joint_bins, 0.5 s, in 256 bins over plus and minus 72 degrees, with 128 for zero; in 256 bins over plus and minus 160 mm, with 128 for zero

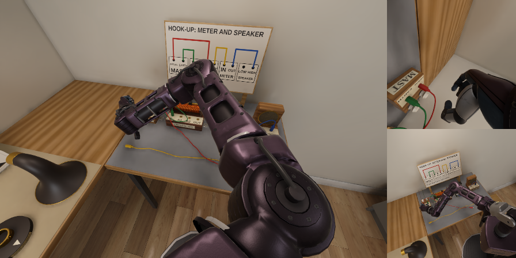R joints 92 36 -121 94 12 -76 40, 637 -254 136, 39 -85 -36, 91 42 -1, 14, tips 14 21 91, 14 58 92, 5 37 62, -9 34 55, -18 34 49. Torso joints 641. Base. Head -46 49. Camera 106 -57 557, 46 -47 -75, -72 -70 0

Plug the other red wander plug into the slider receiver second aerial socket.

162 164 129 161 188 152 77 42 128 128 128 128 128 128 128 128 128 128 128 128 128 128 128 131 128 128 128 128 128
